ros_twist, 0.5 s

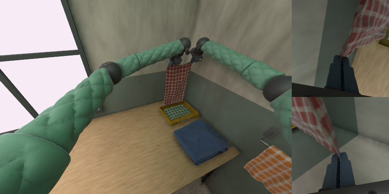R 1155 -270 526, 63 4 -78, 70 40 59, 2. L 1040 -71 527, 51 30 -81, -70 -40 -59, 2. Base. Head 8 35. Camera 159 8 818, 80 11 -58, 14 -99 0

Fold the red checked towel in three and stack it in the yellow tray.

right_twist: {linear: {x: 0.000, y: 0.000, z: 0.000}, angular: {x: 0.00, y: 0.00, z: 0.00}}
right_gripper: {position: 0.005}
left_twist: {linear: {x: 0.000, y: -0.001, z: 0.000}, angular: {x: 0.00, y: 0.00, z: 0.00}}
left_gripper: {position: 0.000}
cmd_vel: {linear: {x: 0.000, y: 0.000}, angular: {z: 0.000}}
head: {pan: 0.00, tilt: 0.00}
